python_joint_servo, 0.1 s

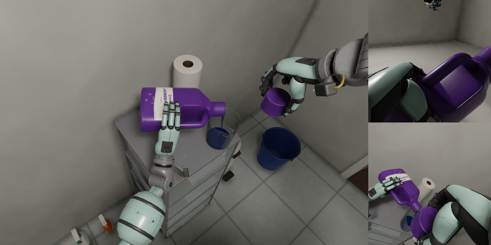R joints 110 16 -75 98 83 -84 51, 494 72 438, 0 0 -100, 83 55 0, 51, tips 16 10 124, 24 77 125, 6 76 126, -10 44 55. L joints -1 32 -12 104 -122 -37 135, 586 323 207, 99 15 -1, -3 14 -99, 84, tips 15 4 125, 22 -96 125, 5 -94 126, -12 -92 122. Torso joints 501. Camera 102 260 838, 59 2 -81, 13 -99 6
right.servo_j([1.922, 0.279, -1.302, 1.709, 1.446, -1.470, 0.895])
right.gripper.move(0.051)
right.move_thumb(0.016, 0.010, 0.124)
right.move_index(0.024, 0.077, 0.125)
right.move_middle(0.006, 0.076, 0.126)
right.move_ring(-0.010, 0.044, 0.055)
left.servo_j([-0.010, 0.552, -0.215, 1.810, -2.132, -0.641, 2.357])
left.gripper.move(0.084)
left.move_thumb(0.015, 0.004, 0.125)
left.move_index(0.022, -0.096, 0.125)
left.move_middle(0.005, -0.094, 0.126)
left.move_ring(-0.012, -0.092, 0.122)
torso.move(0.501)

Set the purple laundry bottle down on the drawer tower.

right.servo_j([1.923, 0.281, -1.300, 1.714, 1.447, -1.471, 0.898])
right.gripper.move(0.036)
right.move_thumb(0.017, 0.024, 0.123)
right.move_index(0.024, 0.072, 0.125)
right.move_middle(0.006, 0.070, 0.124)
left.servo_j([-0.004, 0.511, -0.236, 1.773, -2.114, -0.724, 2.426])
left.gripper.move(0.069)
left.move_thumb(0.017, -0.047, 0.121)
left.move_index(0.020, -0.063, 0.123)
left.move_middle(0.004, -0.078, 0.124)
left.move_ring(-0.013, -0.087, 0.122)
